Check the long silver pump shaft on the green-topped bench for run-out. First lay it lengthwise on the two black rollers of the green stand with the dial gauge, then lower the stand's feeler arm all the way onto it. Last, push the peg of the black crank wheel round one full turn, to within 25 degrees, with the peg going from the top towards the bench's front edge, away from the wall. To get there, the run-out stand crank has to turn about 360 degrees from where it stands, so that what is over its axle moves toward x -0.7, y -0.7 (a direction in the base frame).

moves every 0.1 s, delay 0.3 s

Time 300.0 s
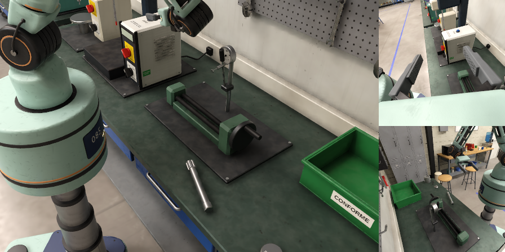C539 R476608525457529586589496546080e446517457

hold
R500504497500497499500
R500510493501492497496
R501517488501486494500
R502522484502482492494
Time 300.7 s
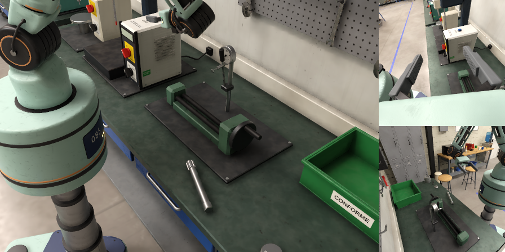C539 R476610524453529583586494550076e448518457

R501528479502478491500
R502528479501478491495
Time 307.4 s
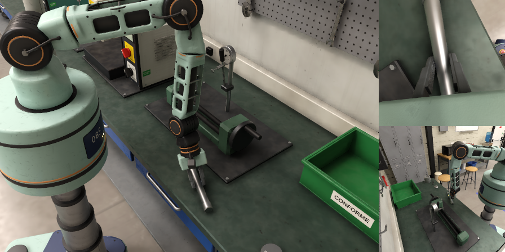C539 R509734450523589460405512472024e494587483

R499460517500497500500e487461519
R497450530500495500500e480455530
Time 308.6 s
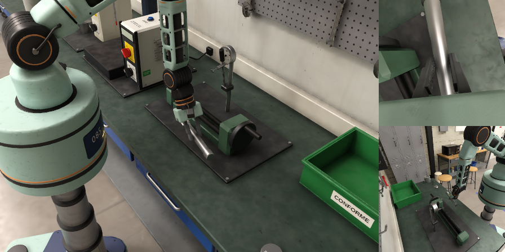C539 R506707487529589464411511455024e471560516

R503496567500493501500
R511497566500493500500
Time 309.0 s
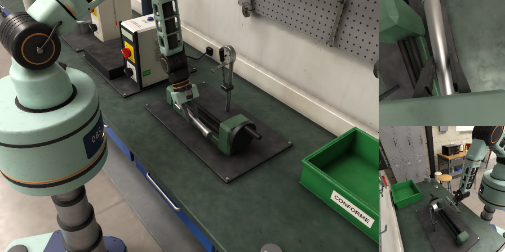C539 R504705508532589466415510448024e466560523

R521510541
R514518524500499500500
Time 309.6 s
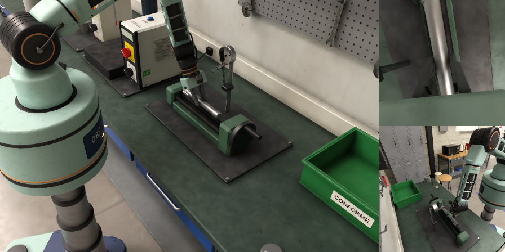C539 R514710535533589468420509441024e469571526

hold
hold
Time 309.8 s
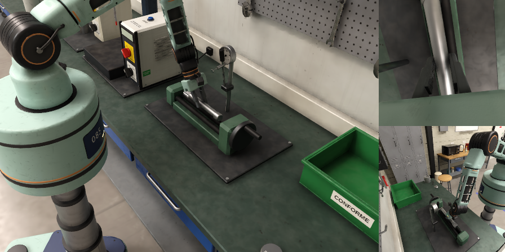C539 R514712536534589469420509441024e469571526

R498496499
R498496498
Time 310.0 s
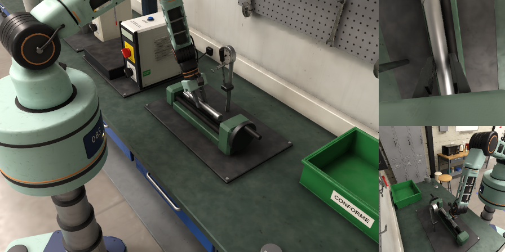C539 R514712536534589469420509441024e469571526

hold
hold
hold
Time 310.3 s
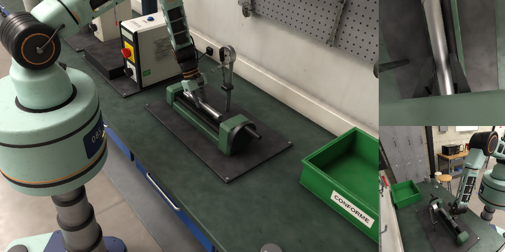C539 R514712536534589469420509441024e469571526

R499504499
R499511499
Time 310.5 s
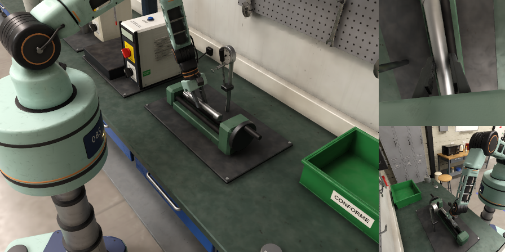C539 R514712536534589469420509441024e469571526

R499514499
R499511500
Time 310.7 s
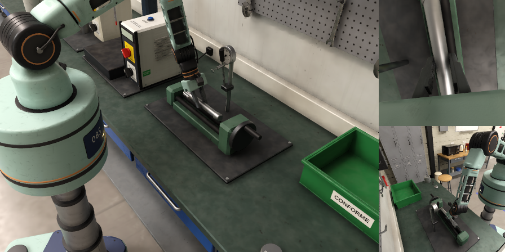C539 R514712536534589469420510441024e469571526

R499505500
R499504500500500500510
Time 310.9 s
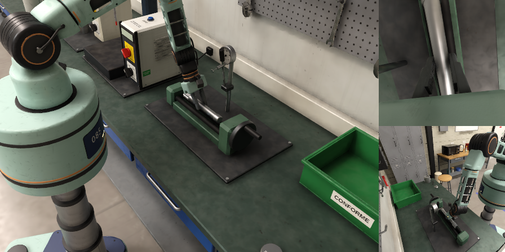C539 R514714535533589469420509441024e470573527

R499500500500500500508
R500497500
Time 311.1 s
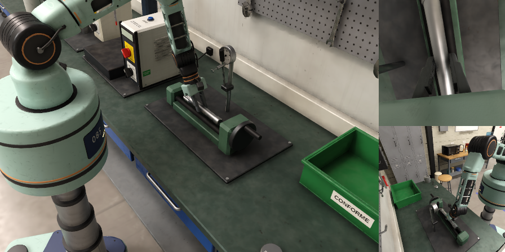C539 R514717535533589469420509441024e470575527

hold
hold
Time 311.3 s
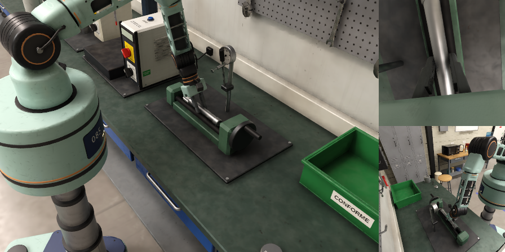C539 R513718536534589469420509441024e470576528

hold
hold
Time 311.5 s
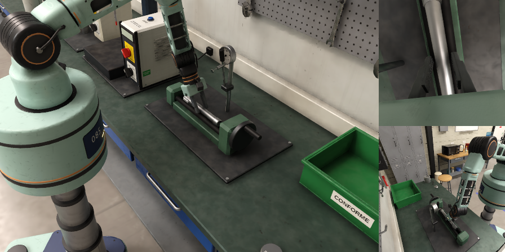C539 R514717536533589469420509441032e470576528

R500500499
hold
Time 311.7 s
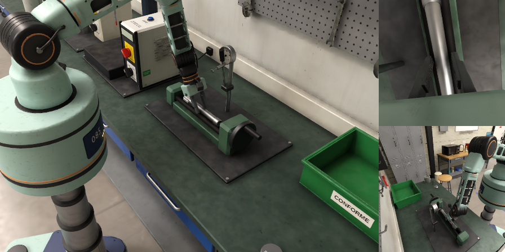C539 R514717536533589469420509441032e470576528

R499500500
hold
hold
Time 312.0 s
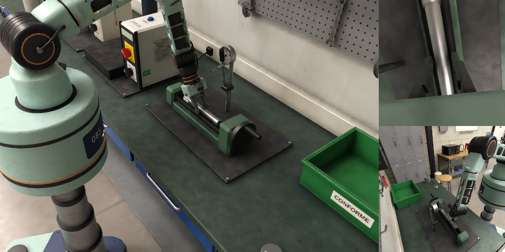C539 R514717535533589469420509441032e470576528

hold
R500499500
R500499501
hold
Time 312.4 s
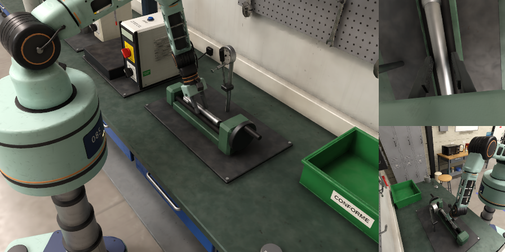C539 R514717535533589469420509441032e470576528

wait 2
R499487500500498500500
R497474499500494500500
R496464497500488500500
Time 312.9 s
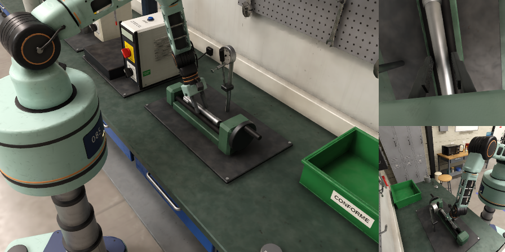C539 R514717536533589469420509441032e470576528

R494463494499482500500
R495464493498479500500
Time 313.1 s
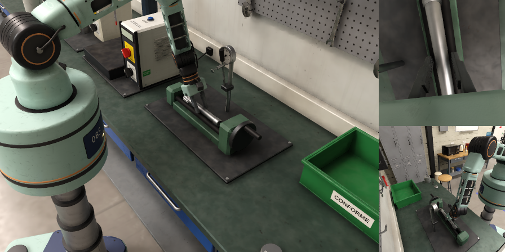C539 R514716536533589469420509440032e470575528

R497465494498477500503
R497465495498477500500
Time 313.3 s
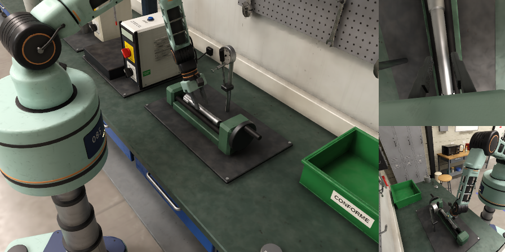C539 R513710535535589471424509436032e468569526

R497465496498476500500
R497465497498476500500
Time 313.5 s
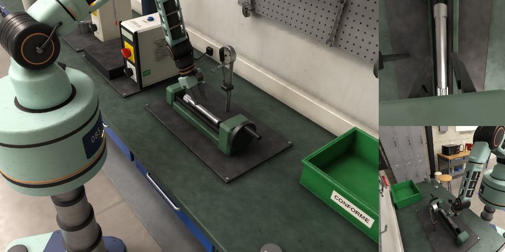C539 R512704534539589475432509427032e465562526

R498466499498477500500
R499465499499477500500
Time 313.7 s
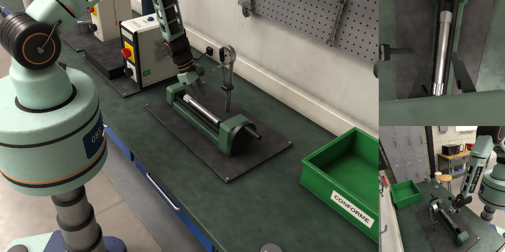C539 R512697533543588481446508416032e460553524

R500465500499477500500
R501465502499477500500
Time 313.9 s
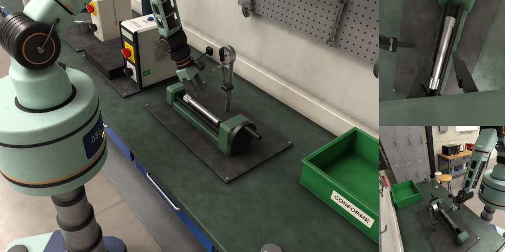C539 R511692533545588485456507411035e459550523

R502466504498477500500
R504468507498477500500
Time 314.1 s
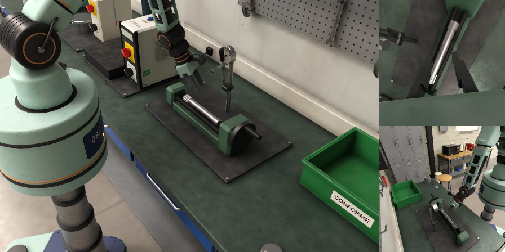C539 R511686533546588490468506405035e456544520

R506471508498477500500
R509474510498477500500
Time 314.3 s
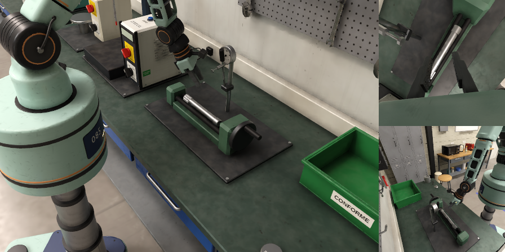C539 R511680533547588496482506402035e454539516

R511477512498477501500
R514480514499476501500
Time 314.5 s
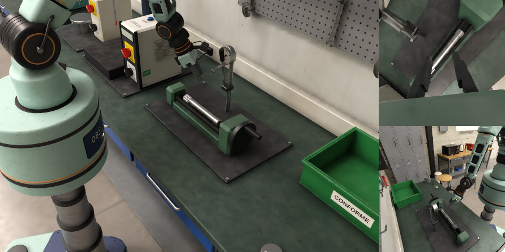C539 R512674534547588502496504400035e452534513

R516483516499476500500
R519487517499477500500
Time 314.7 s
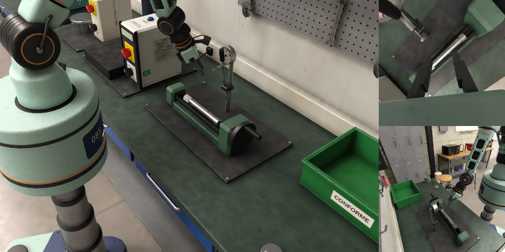C539 R513670536547588507509503400035e451531510

R521490520499477500500
R524493523498478500500
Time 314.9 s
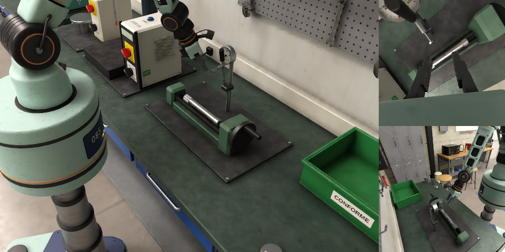C539 R515666538545589513523502403035e450530508

R527496525499480500500
R528499523499486500500
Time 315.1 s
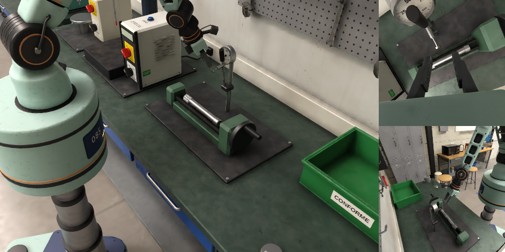C539 R519663541542589520540501408035e452530505

R524502520500493500478
R517502514
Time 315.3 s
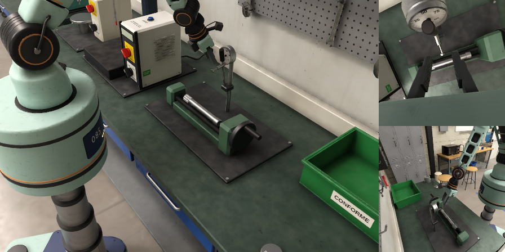C539 R524662546539589524552500414035e454531505

R509501508
hold
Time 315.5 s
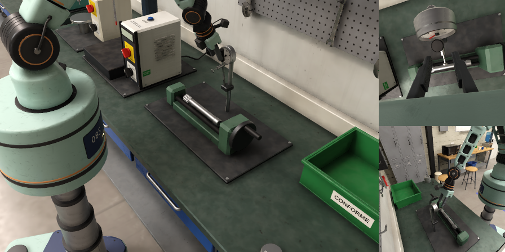C539 R529662549537589527559500419035e456534508

hold
R500500501500500500493
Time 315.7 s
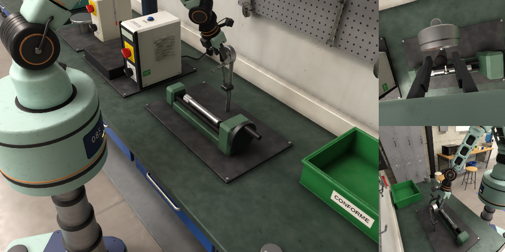C539 R531663552536589527559500420034e456535509

hold
hold
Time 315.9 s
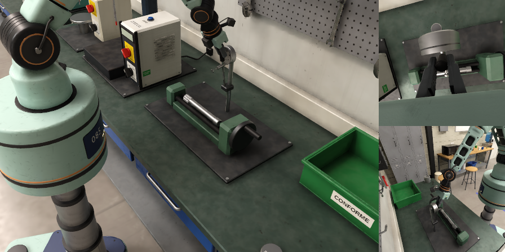C539 R532663552537589527559500420017e456536510

R500500501500500500504
hold
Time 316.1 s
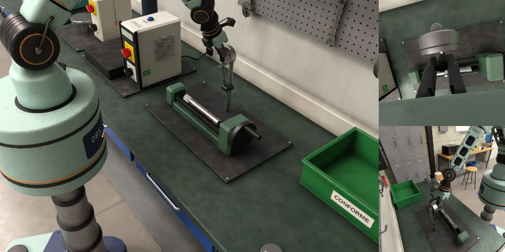C539 R532663552537589527559500420017e456536509

hold
R493502495501500499500
R485505489
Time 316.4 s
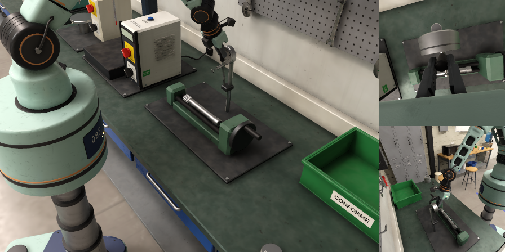C539 R532663552537589527559500420017e456536510

R473511480502500498500
R464518473502500498500
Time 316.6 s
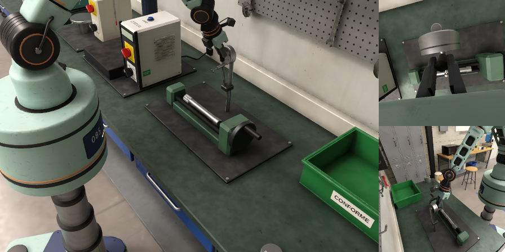C539 R532663552537589527559500420017e456536509

R460527469502500497500e535508436
R459534469502500497500
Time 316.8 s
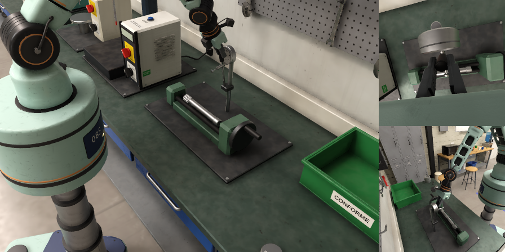C539 R530664550538588528559500420017e459534502

R463541472502500496506e542533447
R467545475503500497504e545545450
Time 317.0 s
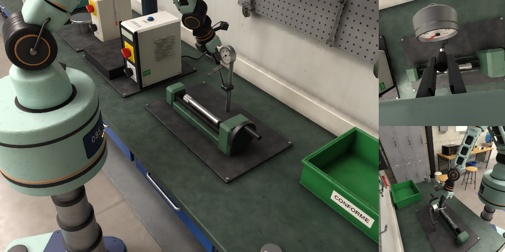C539 R525665547540587529559500419017e462534496

R472549479503500497506e547558453
R477551483503501496504e544565458
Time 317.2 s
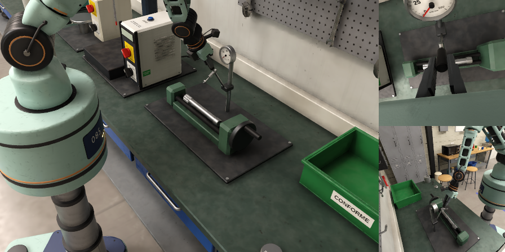C539 R517672541542585531560500420017e471539480

R482552487503500497500
R487550491503500497506
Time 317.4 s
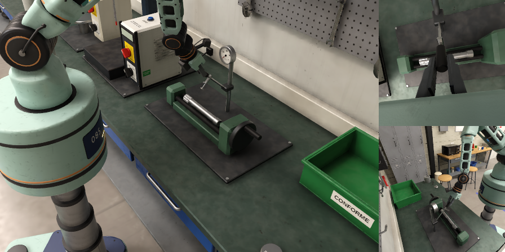C539 R512677537543584532560500420017e475543476

R491545494502500498504e523562481
R495538497501500498500e519564468
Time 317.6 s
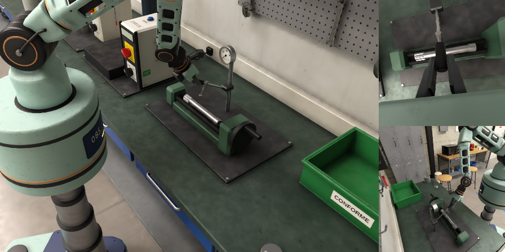C539 R507687534546582534560500420017e486559465

R497529499501500499500e514559461
R498521500e508550465
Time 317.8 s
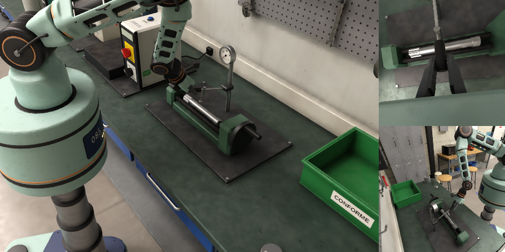C539 R505696532548580536560500420017e490570462

R499512500e503532478
R499506500500500500521
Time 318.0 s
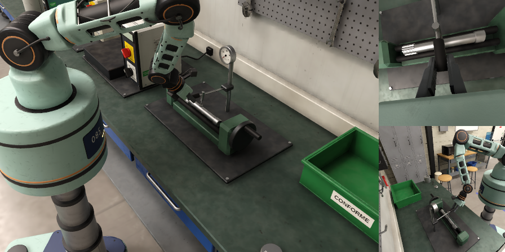C539 R504701532549579537560500420017e492575459

R499503500
R499502500
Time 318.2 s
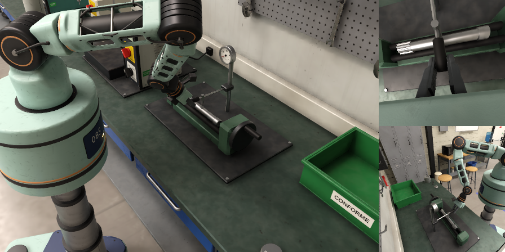C539 R504705532550578537560500420017e494585452

hold
R499500500
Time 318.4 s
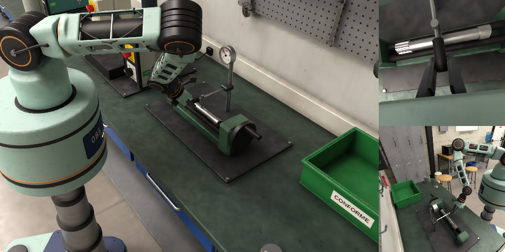C539 R504705532550578537560500420017e494588449

hold
hold
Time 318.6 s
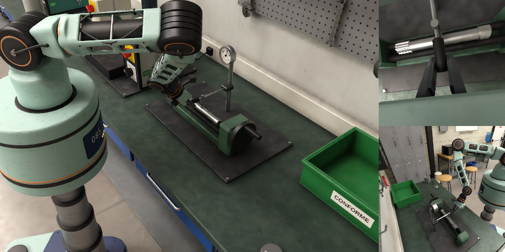C539 R504706531550578537560500420020e494588449

hold
hold
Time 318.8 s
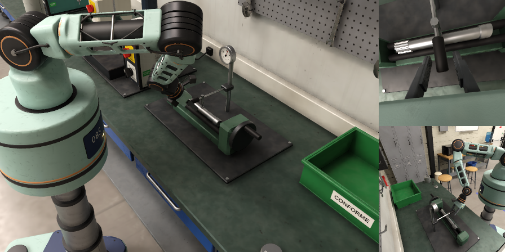C539 R504706532550579537560500420038e494589449

hold
R492491494
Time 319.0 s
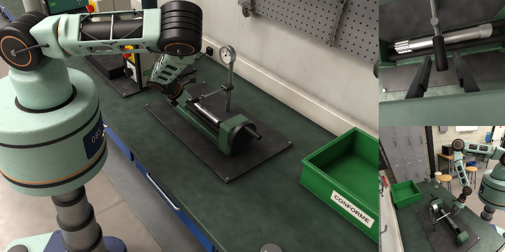C539 R504706532550578537560500420038e494588449

R485482487500501501500
R487473478502505503500
R495471471505509506500
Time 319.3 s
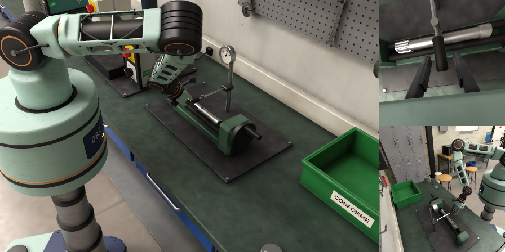C539 R504706531550578537560500420038e494588449

R508474469507514508500
R518479469508516510500
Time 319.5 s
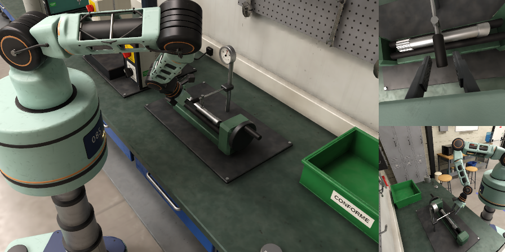C539 R502703530550579537559500420038e493586448

R524484471509518511500
R526487471509518511500
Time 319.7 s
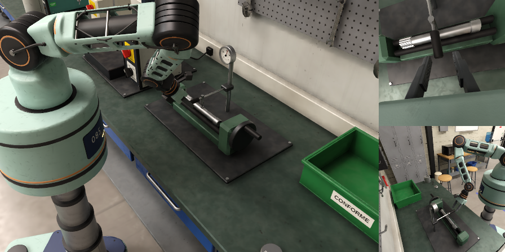C539 R500698525549579536556504417038e491581443

R527489472509519511500
R530491472509518511500
